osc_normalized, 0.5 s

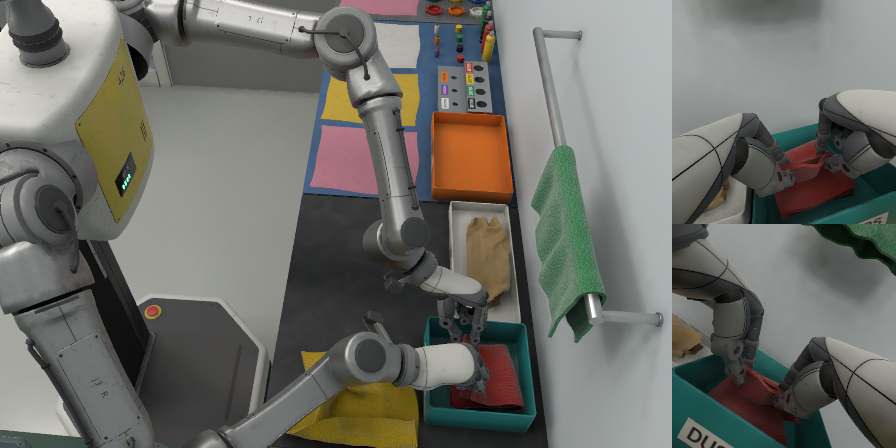R 718 -229 66, 49 12 -86, 87 4 50, 0, tips 17 40 135, 18 56 136, 7 49 68, -11 47 60. L 715 -163 65, 23 -46 -85, -97 -4 -24, 0, tips 16 -38 135, 18 -56 136, 7 -49 68, -11 -47 60. Base. Camera 525 -720 1036, -5 64 -77, 100 7 0

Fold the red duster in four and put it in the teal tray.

[-0.010, 0.002, -0.015, 0.000, 0.000, 0.000, 1.00, -0.003, -0.016, 0.012, -0.003, 0.019, 0.009, 0.000, 0.000, 0.000, 0.000, 0.000, 0.000, -0.006, 0.002, -0.013, 0.000, 0.000, 0.000, 1.00, -0.003, 0.012, 0.005, 0.000, -0.010, 0.006, 0.000, 0.000, 0.000, 0.000, 0.000, 0.000, 0.000, 0.000, 0.000]
